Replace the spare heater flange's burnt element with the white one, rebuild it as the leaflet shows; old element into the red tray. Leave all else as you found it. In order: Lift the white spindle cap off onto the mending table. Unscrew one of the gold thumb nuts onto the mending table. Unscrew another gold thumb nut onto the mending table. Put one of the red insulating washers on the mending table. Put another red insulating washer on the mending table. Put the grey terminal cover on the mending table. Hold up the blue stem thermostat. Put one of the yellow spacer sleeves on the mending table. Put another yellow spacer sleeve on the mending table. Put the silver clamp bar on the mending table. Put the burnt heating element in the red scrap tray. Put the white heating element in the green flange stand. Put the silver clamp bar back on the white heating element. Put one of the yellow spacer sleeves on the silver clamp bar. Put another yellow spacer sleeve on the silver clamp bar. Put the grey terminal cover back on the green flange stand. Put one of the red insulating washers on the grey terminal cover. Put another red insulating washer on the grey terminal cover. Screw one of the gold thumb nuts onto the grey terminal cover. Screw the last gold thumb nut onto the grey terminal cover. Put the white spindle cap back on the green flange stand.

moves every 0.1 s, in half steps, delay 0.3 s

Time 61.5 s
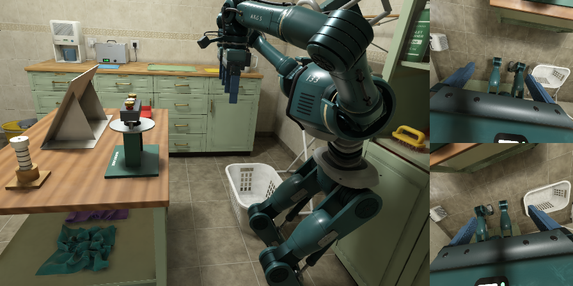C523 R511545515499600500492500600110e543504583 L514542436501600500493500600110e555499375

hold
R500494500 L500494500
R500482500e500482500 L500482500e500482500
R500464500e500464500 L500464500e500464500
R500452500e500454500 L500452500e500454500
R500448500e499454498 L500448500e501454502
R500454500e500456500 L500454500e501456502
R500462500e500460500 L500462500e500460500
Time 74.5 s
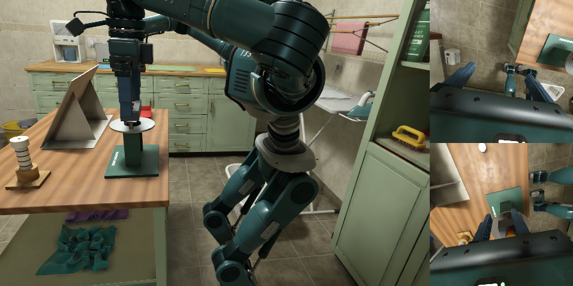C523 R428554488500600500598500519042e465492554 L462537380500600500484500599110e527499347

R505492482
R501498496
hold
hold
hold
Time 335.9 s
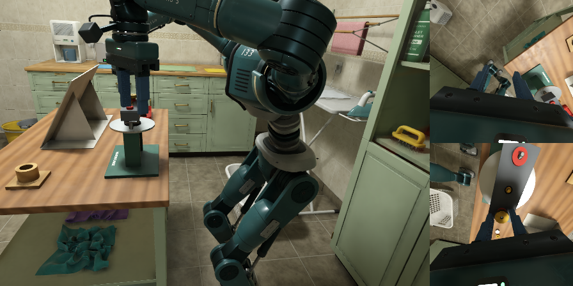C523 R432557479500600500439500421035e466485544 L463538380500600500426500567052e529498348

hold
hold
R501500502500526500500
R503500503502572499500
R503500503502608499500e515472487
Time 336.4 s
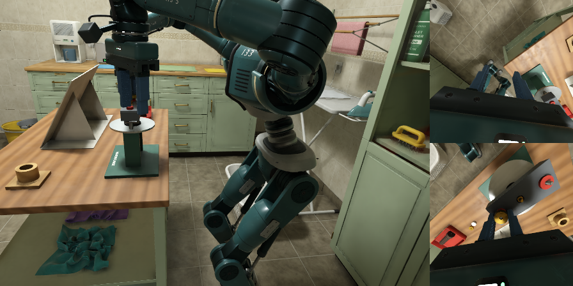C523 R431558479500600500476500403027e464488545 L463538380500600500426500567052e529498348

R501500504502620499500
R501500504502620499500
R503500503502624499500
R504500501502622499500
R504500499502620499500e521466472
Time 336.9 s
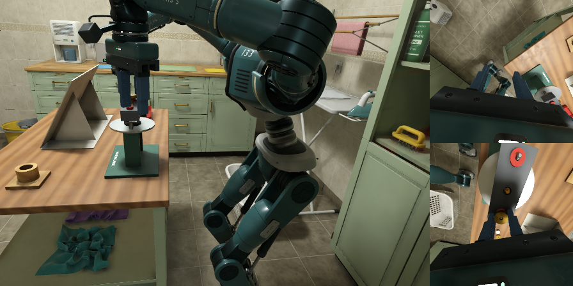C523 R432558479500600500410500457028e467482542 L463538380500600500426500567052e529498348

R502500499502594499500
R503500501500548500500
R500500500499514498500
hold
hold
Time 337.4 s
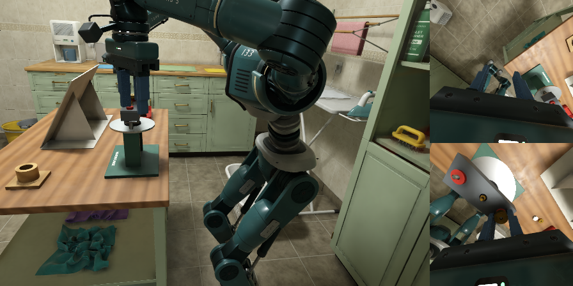C523 R432558479499600500408499539027e471476537 L463538380500600500426500567052e529498348

hold
R500500500500502500515
hold
hold
hold
hold
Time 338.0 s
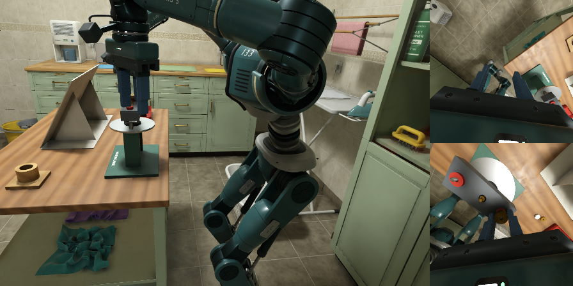C523 R432558479500600500408500540035e471476537 L463538380500600500426500567052e529498348

hold
R500484500
R501464502500496500500
R496438508498476501500
R493422517500454500500
R484424536500440500500
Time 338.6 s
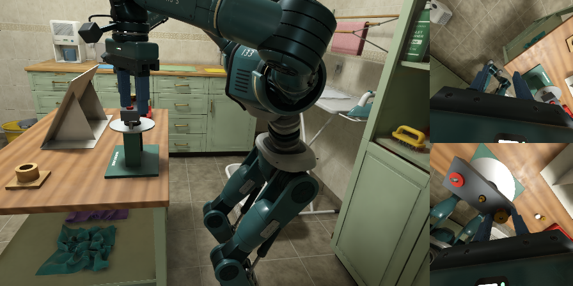C523 R432555479500600500409500540041e472475538 L463538380500600500426500567052e529498348

R480442555499434498500
R473470567499428498500
R471494572500424500500e488540562
R470510570500420500500
R473520567500420500500
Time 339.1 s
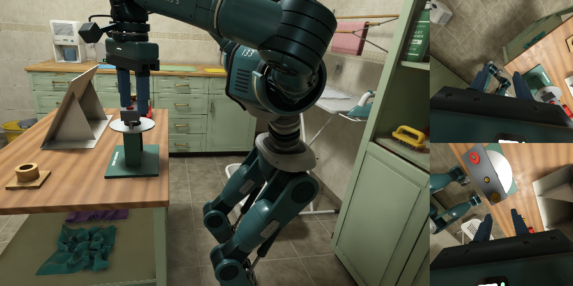C523 R428538489500600500400500493041e474476549 L463538380500600500426500567052e529498348

R476526562500422500500
R477530558500422500500
R478534555498420501500
R479536553498422501500
R480538550500422500500e501530529
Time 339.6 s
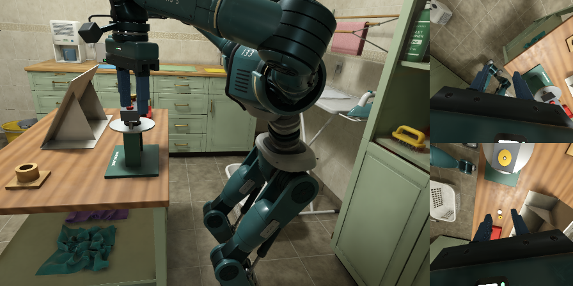C523 R421542507500600500431500428041e472487563 L463538380500600500426500567052e529498348

R482542548500420500500e502528527
R481546546500420500500e502530525
R482546543498422501500
R482548543498422501500
R482552543500420500500
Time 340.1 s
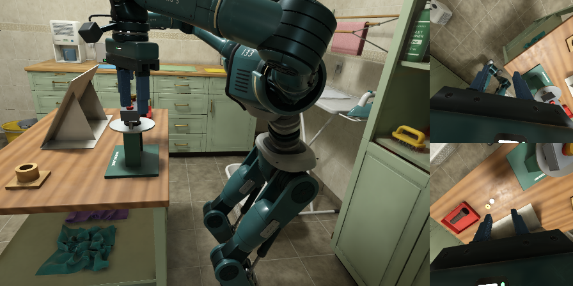C523 R415552521500600500498500400041e472496571 L463538380500600500426500567052e529498348

R483554539501420502500
R484556536498422501500
R487562538498422501500e500528513
R488566535498422501500
R488574533500420500500
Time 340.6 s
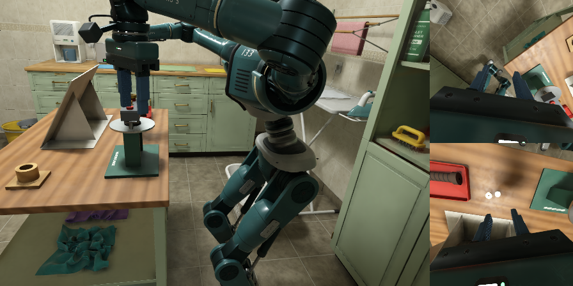C523 R410566532500600500566500425041e471506576 L463538380500600500426500567052e529498348

R488582529500422500500
R491588524500428500500
R493588519498434501500
R497568511498452501500
R499546504501470502500
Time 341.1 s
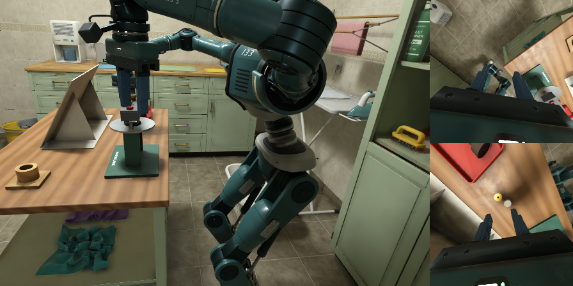C523 R407586541501600500599499488041e470516577 L463538380500600500426500567052e529498348

R498520501501488502500
R500506500
hold
R502500499500500500500
hold
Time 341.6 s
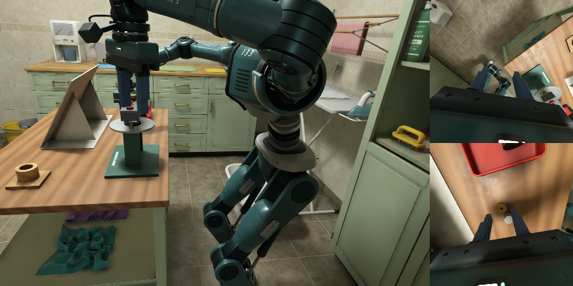C523 R406600543500600500598500519041e469521577 L463538380500600500426500567052e529498348

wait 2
R500514500
R500532500
R503548501
R503554501e491518490
R503546501
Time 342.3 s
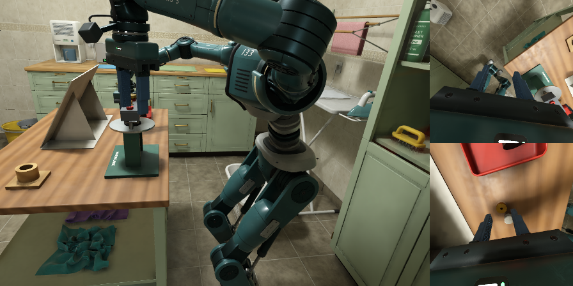C523 R406602543500600500598500519041e469522576 L463538380500600500426500567052e529498348

R502528499
R500512500
R500504500
hold
R500504500500500500460
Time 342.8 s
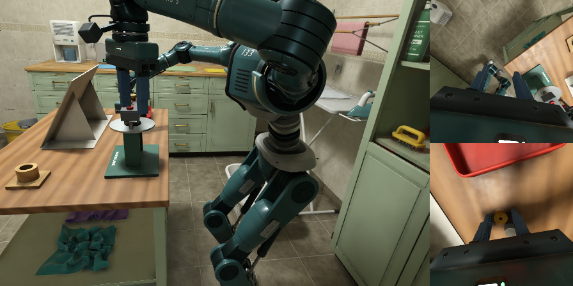C523 R407612543500600500598500519041e467526575 L463538380500600500426500567052e529498348

hold
hold
hold
hold
hold
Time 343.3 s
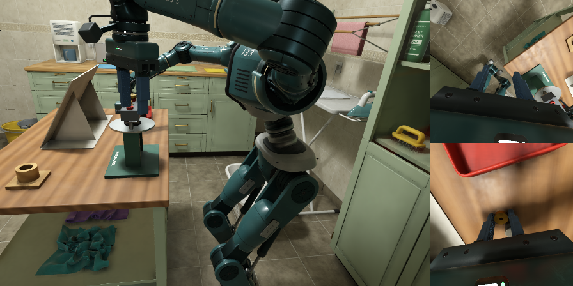C523 R406612543499600500598501519027e467526575 L463538380500600500426500567052e529498348

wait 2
R503488501
R502470499
R500440494
R503420491
R505406482
R508402472
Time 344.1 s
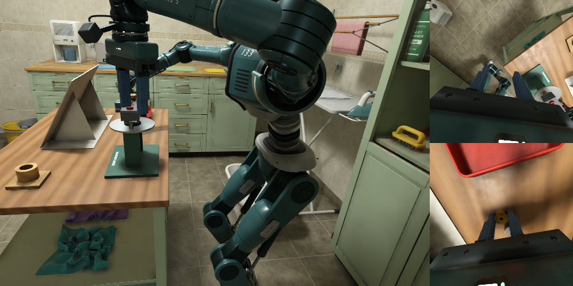C523 R407608543500600500598500519027e468523576 L463538381500600500426500567052e529498348

R511404463e506454498
R514408453e501454491
R518414444
R522422436
R524430429
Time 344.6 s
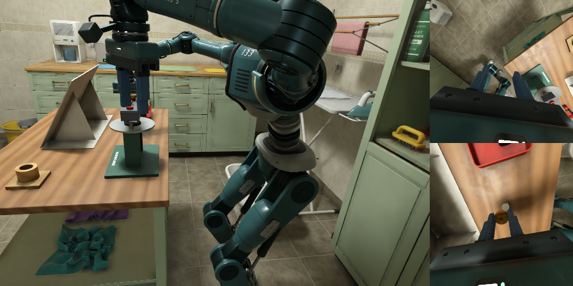C523 R409583536499600500598501519027e470511577 L463538381500600500426500567052e529498348

R524434423
R526440418
R527448414e485466454
R528456411e484466449
R530462409e485470446
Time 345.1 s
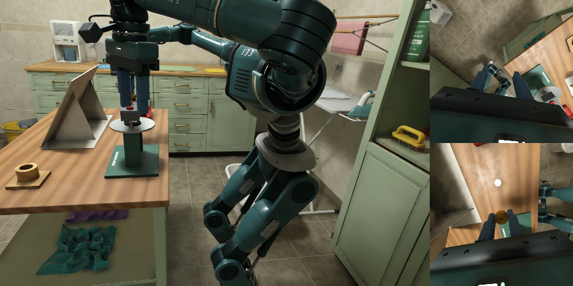C523 R415563517499600500598501519027e468502570 L463538380500600500426500567052e529498348

R531466406
R532470404
R530476404
R532482404
R532488404
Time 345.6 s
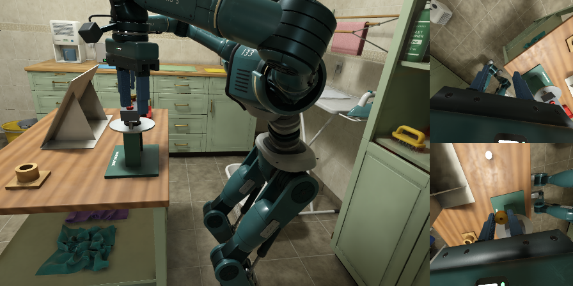C523 R424552493500600500598500519027e464495554 L463538380500600500426500567052e529498348

R532494404
R531502406e496492422
R527508414e499494425
R518512440
R512514467
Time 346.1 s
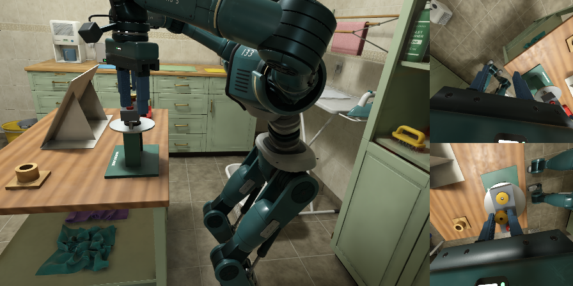C523 R433548466500600500598500519027e461492534 L463538380500600500426500567052e529498348

R506510486
hold
hold
hold
hold
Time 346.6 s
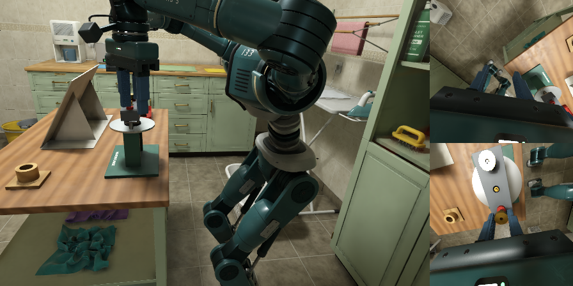C523 R437551455500600500598500519027e461493526 L463538381500600500426500567052e529498348

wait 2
R500510500
R500518500
R500520500
R498516501
hold
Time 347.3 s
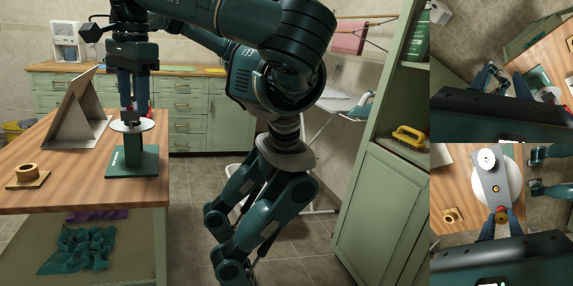C523 R437553454500600500598500519027e461493526 L463538380500600500426500567052e529498348

R500502500
hold
hold
R500504500
R500508500500506500500
R498508501502544499500
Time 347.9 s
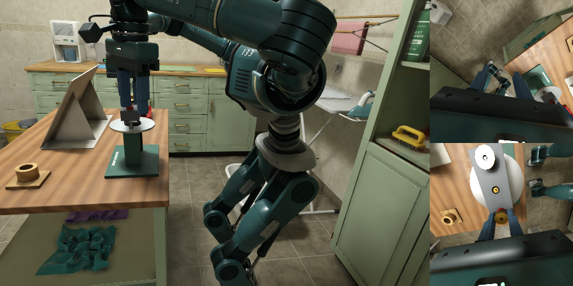C523 R437555455500600500598500519027e460494526 L463538380500600500426500567052e529498348

R499504503502586499500
R499502503502606499500
R499502503502608499500e512476492
R499502503502608499500
R499502503502610499500
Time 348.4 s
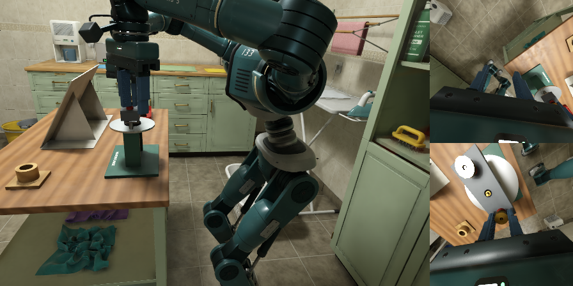C523 R437556454500600500594500467027e461493525 L463538380500600500426500567052e529498348

R499502503502610499500
R499502504502610499500
R499502504502610499500e517474486
R499502504502610499500
R499502504502610499500
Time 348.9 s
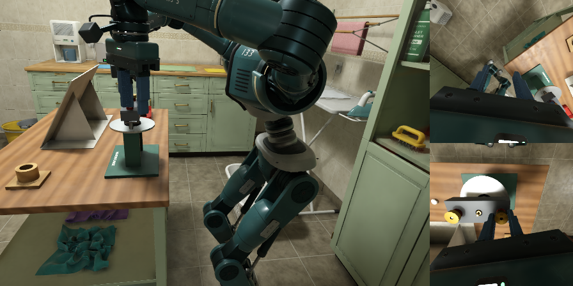C523 R437556454500600499521499402027e464487523 L463538380500600500426500567052e529498348

R499502504504610499500
R499502504504608499500
R500502506504608499500
R500502506504610499500e511486488
R502502506504610499500
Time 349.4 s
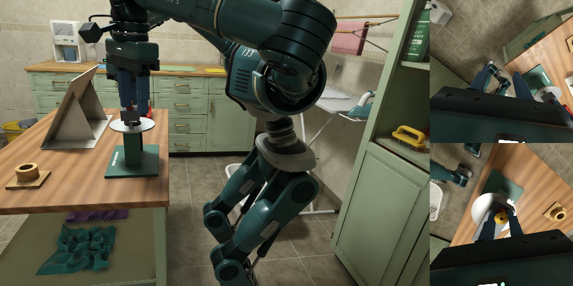C523 R437556454500600499428499431027e469480519 L463538380500600500426500567052e529498348

R502502506504612499500
R502502506504602499510
R502502506503564497508
hold
hold
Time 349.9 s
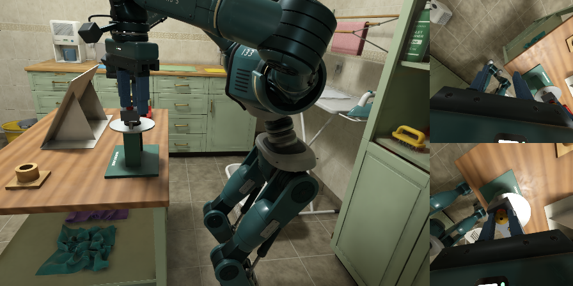C523 R437557455499600500403499524030e474475515 L463538380500600500426500567052e529498348

R499500498500490500500
R500500500500450500500
R501500502500406500500
R500500500500384500500
R499500498498380501500
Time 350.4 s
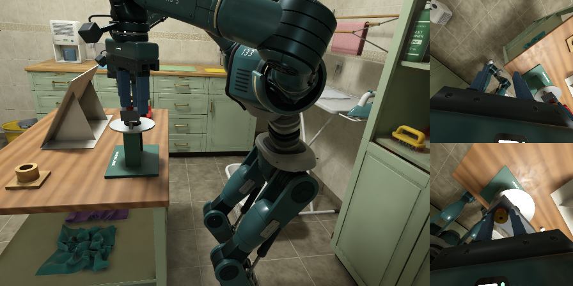C523 R437557455500600500402500519035e473476515 L463538380500600500426500567052e529498348

R500500500497378499500
R499500503499380498500
R498500501500380500500
R499502498498380501500
R499502498498382501500e487522511
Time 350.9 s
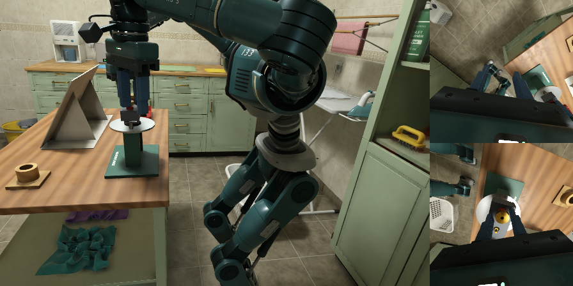C523 R437557455500600500439500421035e467483521 L463538381500600500426500567052e529498348

R500500500500380500500
R499500498500380500500
R499500498497380499500
R500500500497380499500
R500500500500382500500e491518505
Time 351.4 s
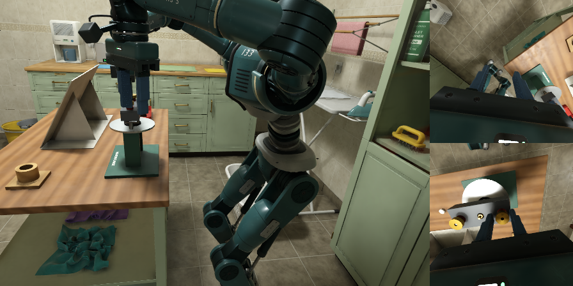C523 R436557455500600500545500411035e462490524 L463538380500600500426500567052e529498348

R502500499500380500500
R501500497499378498500
R500502500499380498500
R500500500498382501500e495514504
R502500499498382501500
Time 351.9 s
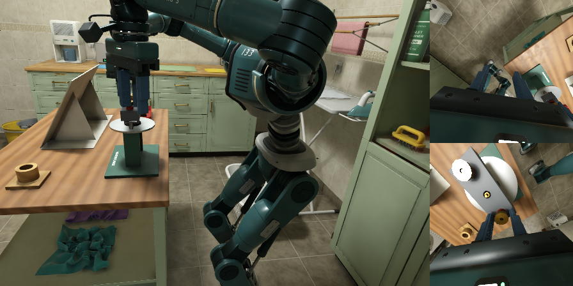C523 R437557455500600500600500503035e459496526 L463538380500600500426500567052e529498348

R502500499500380500500
R500500500499380498500
R500500500499380498500
R501502502500380500500
R501500502498382501500e497510503
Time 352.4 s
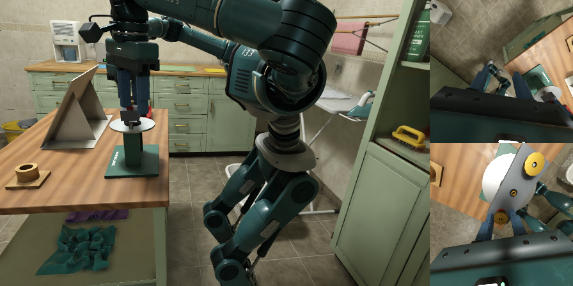C523 R437557454500600500541500591035e458501527 L463538380500600500426500567052e529498348

R501500502499380498500
R500500500499388498465
R499500498500430500500
R500500500
R501500502500496500500
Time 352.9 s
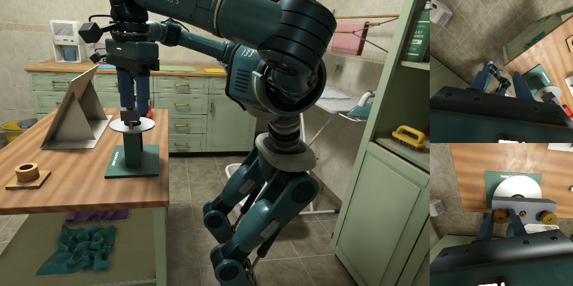C523 R437557455500600500438500578031e456506527 L463538380500600500426500567052e529498348

R501500502500508500500
R500500500500550500500
R500500500500596500500e504484499
R500500500503616501500
R498500501503620501500
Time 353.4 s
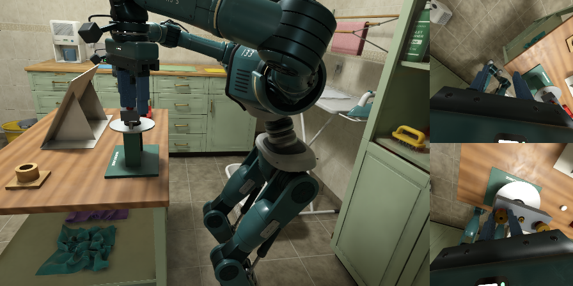C523 R437557455500600500441500581027e456506527 L463538380500600500426500567052e529498348

R499500503503620501500
R499500503503620501500
R499500503503622501500e508478498
R499500503503622501500
R499500503502620499500
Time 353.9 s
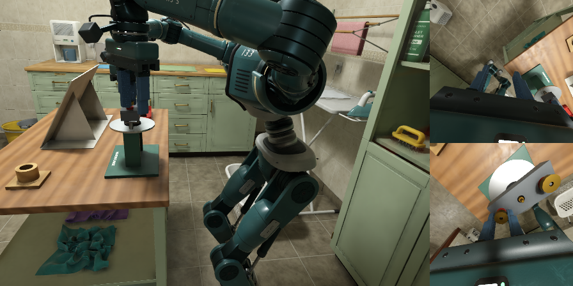C523 R437557454500600499545501589027e458502527 L463538380500600500426500567052e529498348

R497500505502620499500
R499500504504620499500e508476493
R499500504504620499500
R499500504504620499500
R500500506502620499500
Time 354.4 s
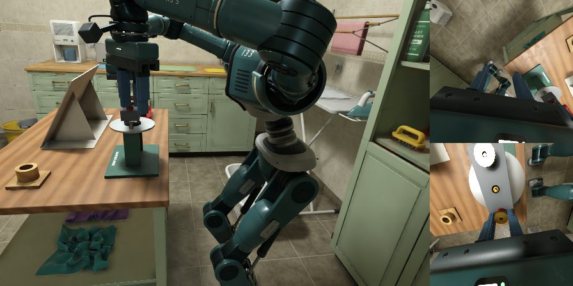C523 R437557454500600499600500498027e459496526 L463538380500600500426500567052e529498348

R500500506502620499500e513474494
R500500506502620499500
R502500506502620499500
R502500506504620499500
R502500506504618499500
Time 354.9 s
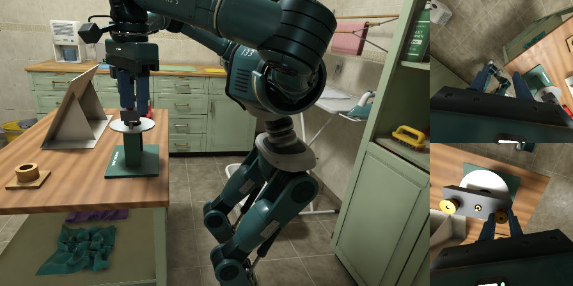C523 R436557454500600499541499409027e462490524 L463539380500600500426500567052e529498348

R502500506502620499500e520470483
R504500505502622499500
R503500503504620499500
R503500503504620499500
R503500503504620499500
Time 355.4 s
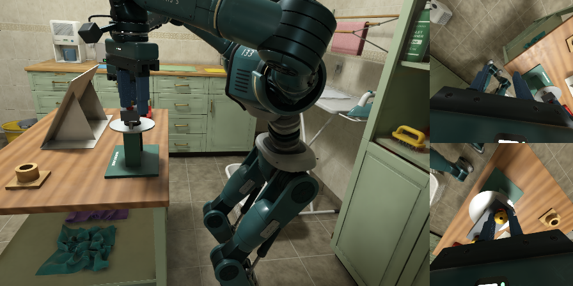C523 R436557455499600499435499424027e467483521 L463538380500600500426500567052e529498348

R503500503504620499500
R503500501502610499500
R501500502502570499500
R501500502502526499500
hold
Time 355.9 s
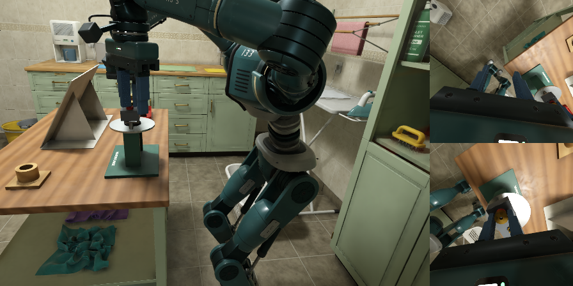C523 R437557455499600500403500523027e473476516 L463538380500600500426500567052e529498348

hold
R501500502499500498510
R501500502499500498508
hold
hold
